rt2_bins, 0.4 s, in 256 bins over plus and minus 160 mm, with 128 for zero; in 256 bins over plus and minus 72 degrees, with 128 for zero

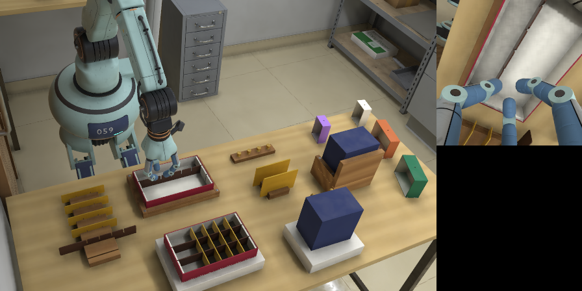R 452 29 83, -3 3 -100, 100 -2 -3, 21, tips 0 -19 146, 15 9 146, -16 9 146. Camera 1320 -321 1067, -63 38 -68, 44 89 10

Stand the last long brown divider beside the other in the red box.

0 171 45 130 127 126 128 218 128 128 128 128 128 128 128 128 128
